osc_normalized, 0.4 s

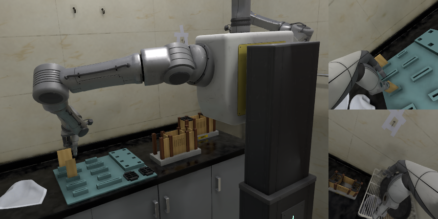R 634 -479 533, 0 0 -100, 99 -14 0, 104, tips 9 -10 133, 25 112 135, 7 113 135, -11 113 131. L 647 476 153, 0 0 -100, -100 1 0, 5, tips 16 -35 134, 17 -66 135, 7 -47 80, -11 -43 71. Base. Camera -608 692 647, 84 -48 -25, -51 -86 -5

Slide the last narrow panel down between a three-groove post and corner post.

[0.000, 0.000, 0.000, 0.000, 0.000, 0.000, -1.00, 0.000, 0.000, 0.000, 0.000, 0.000, 0.000, 0.000, 0.000, 0.000, 0.000, 0.000, 0.000, 0.025, 0.129, -0.006, 0.000, 0.000, 0.000, 0.90, 0.000, 0.000, 0.000, 0.000, 0.000, 0.000, 0.000, 0.000, 0.000, 0.000, 0.000, 0.000, 0.000, 0.000, 0.000]
